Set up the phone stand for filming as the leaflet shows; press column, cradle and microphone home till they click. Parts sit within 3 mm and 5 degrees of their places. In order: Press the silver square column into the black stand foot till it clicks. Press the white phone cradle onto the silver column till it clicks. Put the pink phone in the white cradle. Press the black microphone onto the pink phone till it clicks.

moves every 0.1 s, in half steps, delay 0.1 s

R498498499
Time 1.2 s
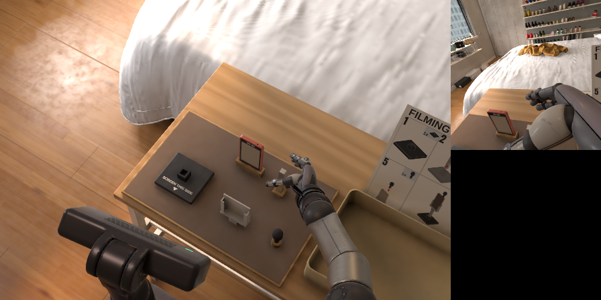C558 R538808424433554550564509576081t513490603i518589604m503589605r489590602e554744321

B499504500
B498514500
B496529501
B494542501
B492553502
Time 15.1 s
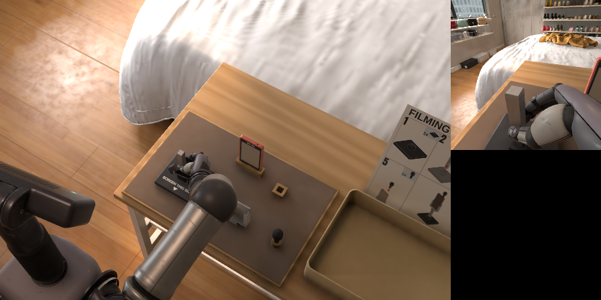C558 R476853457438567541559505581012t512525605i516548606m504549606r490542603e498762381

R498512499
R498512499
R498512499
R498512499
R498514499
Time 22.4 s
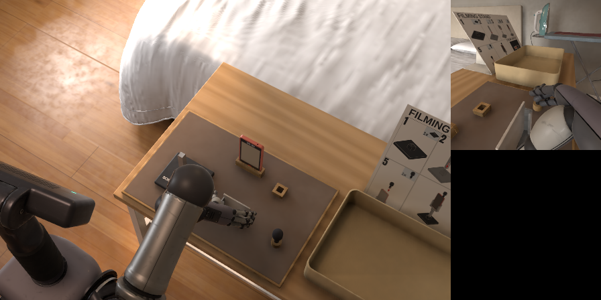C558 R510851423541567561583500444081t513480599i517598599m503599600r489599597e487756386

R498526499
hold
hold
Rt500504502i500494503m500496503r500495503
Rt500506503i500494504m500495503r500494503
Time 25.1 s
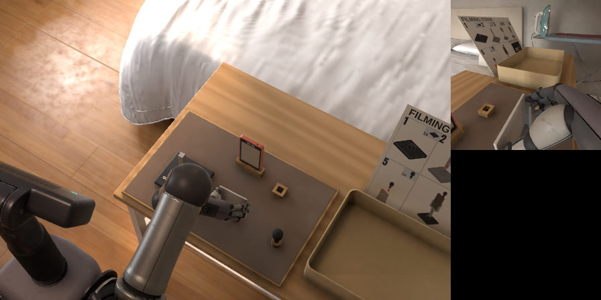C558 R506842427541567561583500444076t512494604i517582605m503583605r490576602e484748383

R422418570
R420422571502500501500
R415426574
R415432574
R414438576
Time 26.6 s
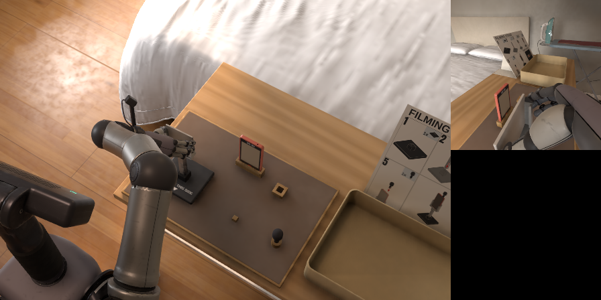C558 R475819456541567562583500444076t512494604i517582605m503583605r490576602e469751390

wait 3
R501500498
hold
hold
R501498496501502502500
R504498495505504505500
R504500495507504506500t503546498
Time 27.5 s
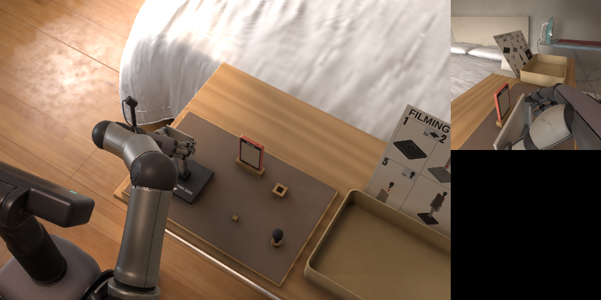C558 R475820456541567562582502443076t512494604i517582605m503583605r490576602e470751390

R503504497
R502508499503502503500
R501512498
R500512500
R498512499
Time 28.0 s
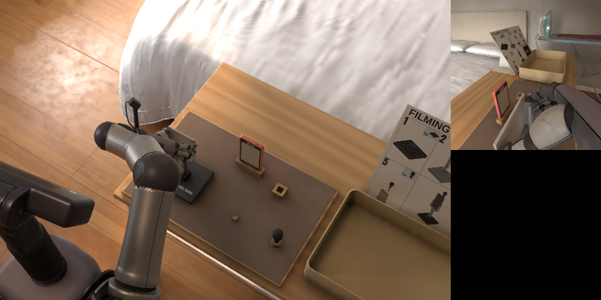C558 R476821455540566563582505442076t512494604i517582605m503583605r490576602e471752390

R498512499
R499512498
R499512498
R498512499e505512505
R498514499e510518507
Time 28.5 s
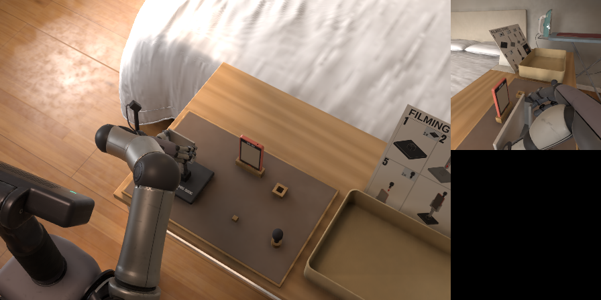C558 R476824455540566563582505442076t512494604i517582605m503583605r490576602e471753391

R500512500e515520506
R501512498e513518506
R500514500
R500518500
R500500500500500500500
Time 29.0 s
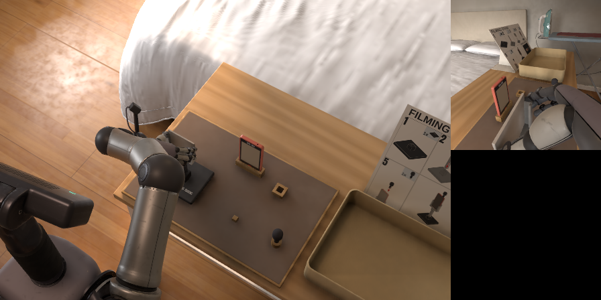C558 R476825455541566563582505442076t514493604i518581605m504583605r490576602e473756392

hold
Rt499546498m499483499
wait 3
Rt500539500i500475500m501486499
Rt500516502i500490501m500494500
Rt500499500i500501500m500501500r500501500
Rt500498500i499502500m499502500r500502500
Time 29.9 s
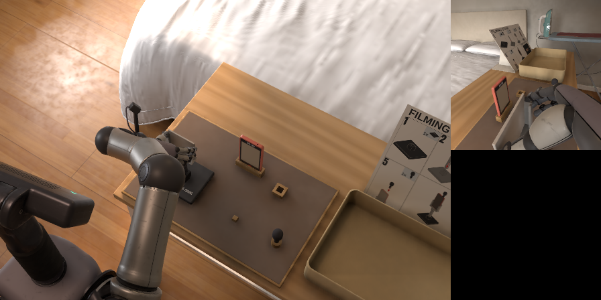C558 R476825455541566563582505442080t513491604i518583605m504584605r490576602e473756392

Rt500498499i499503500m500503500r500504500
Rt500498499i500503500m500504500r500505500
Rt499491495i500511496m500511497r500516498
Rt499487493i500513494m500513495r500520495
Rt500492495
Rt500497498
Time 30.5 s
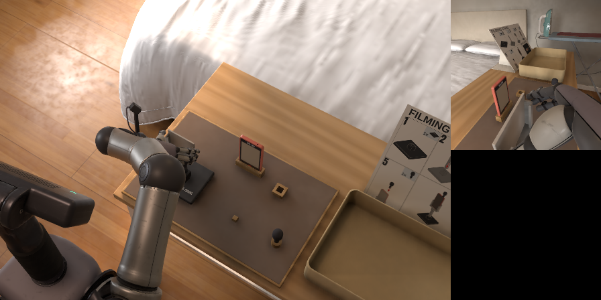C558 R476826455541566563582505442081t513480599i517595601m503596602r490594599e473756392

hold
Rt501501501
hold
Rt500501500
Rt499500500
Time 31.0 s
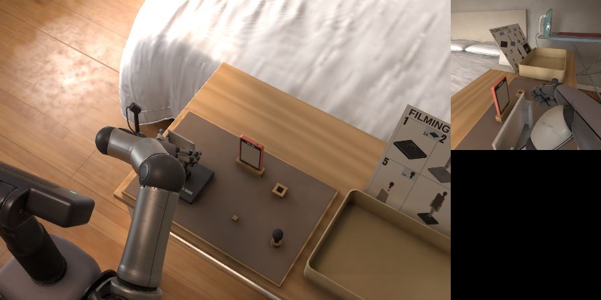C558 R476825455541566563582505442081t513481599i517598599m503599600r490599597e473756392

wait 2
R504478499498488499500
R508458500498476499500
R524446503500464500500
R536450504500458500500
R550462508501454498500
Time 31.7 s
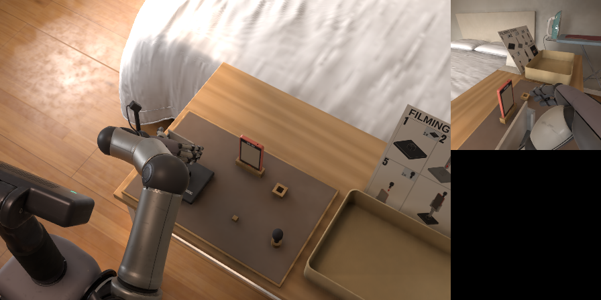C558 R478820456532566568589505454081t513480599i517598599m503599600r490599597e478749386

R558474508499452498500
R562486509499452498500
R560494508499452498500t500504502i500494504m500495503r500495503
R560500508501454498500t500511505i500486506m500487505r500487505
R558504508501454498500t500511505i500485505m500487504
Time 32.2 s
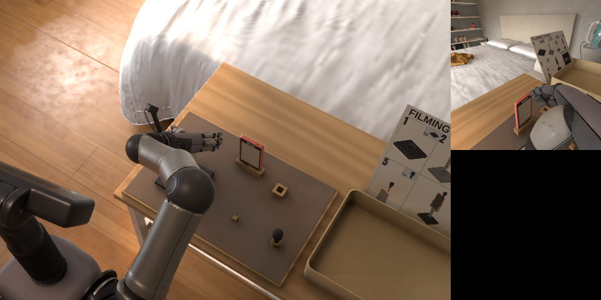C558 R489816458508567574599503486081t512482599i517596601m503597602r490597599e491745374

R558506508501452498500t500509504i500486503m500488502r500489502
R556510507499452498500t500510502i500491501m500490501r500488501
R556512507499452498500t500509501i500487500m500487500r500487500
R554514509499454498500t500507500i500488500m500487500r500488500
R554514509501454498500t500511500i501495500m500489500r500490500
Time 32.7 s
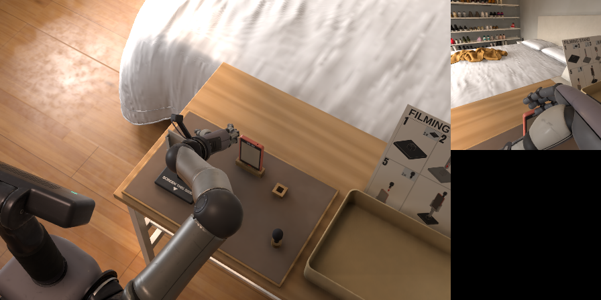C558 R500818460484567573598502520064t512498605i517574605m503576605r490576602e503747364

R554516509500454500500t500511500i501496500m500495500r500495500
R556518507498452499500t500504500i500497500m500499500r500497500
R556518507499452498500t501516499i500487499m500495499
R556522507499452498500t500504500i500499500m500498500
R556524507501452498500t501515498i500493499m500495499
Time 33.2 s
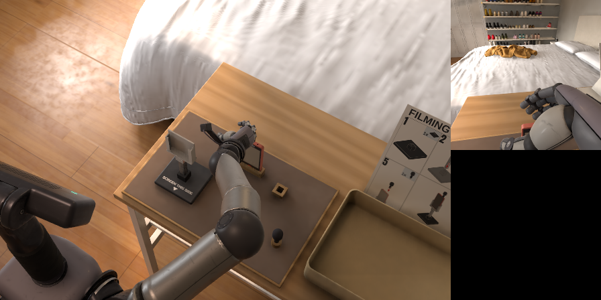C558 R511821462461568563586501552040t513513605i518563605m503567605r490569602e511754358

R558528508501454498500t500497500i500506500m500501501
R558532508501454498500t500496500i500504500
R550540506499456498500
R540542505499460498500m500501500
R522532502
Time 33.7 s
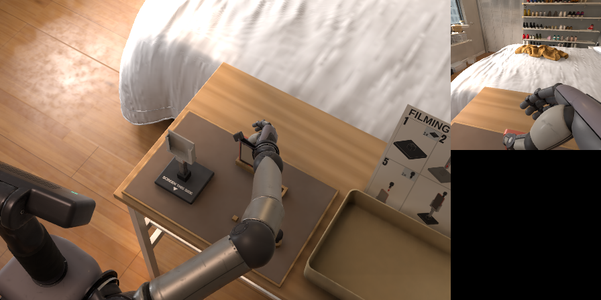C558 R523828463444569546564501577042t513512604i518567605m503567605r490569602e516767360

R510516501500486500500
R500504500
hold
hold
hold
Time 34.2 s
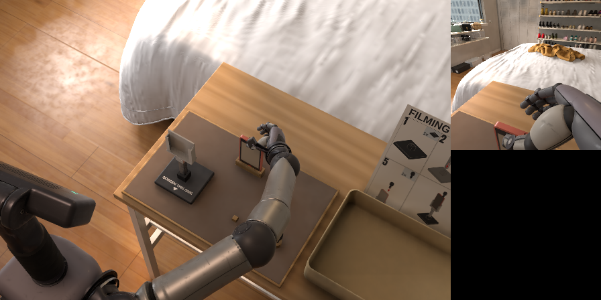C558 R525832463440569541557501582043t513512604i518567605m503568605r490569602e516771362

hold
hold
R496496501
hold
hold
R496498499
R496498499
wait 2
R491514502
R486532504502500499500
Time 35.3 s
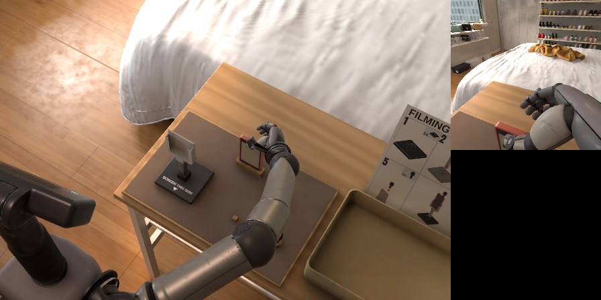C558 R525831463440569541557501582043t513512604i518567605m503568605r490569602e516771362

R486552506
R490560506
R493556502
R496546501
R496528499
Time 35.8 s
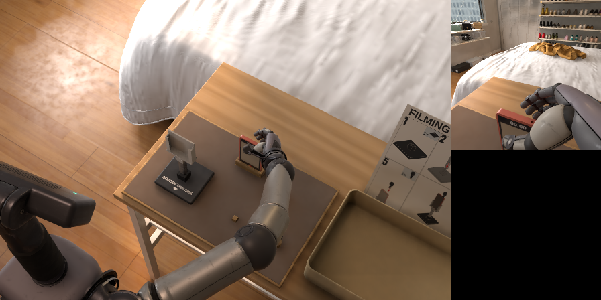C558 R523842464440568542557500582043t513512604i518567605m503568605r490569602e517779363

hold
hold
Rt500504500i500496500m500496500r500496500
Rt500505500i500495500m500495500r500495500
Rt500505500m500495500r500495500
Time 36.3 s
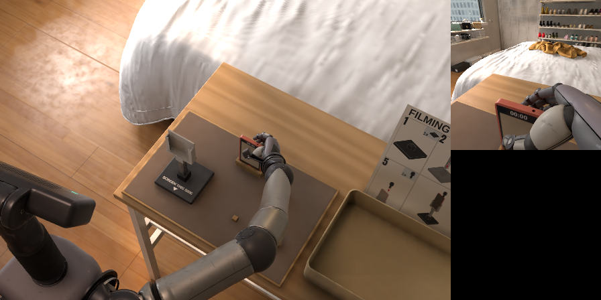C558 R523845464440568542557500582040t513513604i518566605m503566605r490567602e517781363

Rt500504500i500495500m500495500r500495500
Rt500504500i500495500m500495500r500495500
Rt500504500m500495500r500495500
Rt500504500i500496500m500495500r500495500
Rt500504500i500496500m500495500r500495500
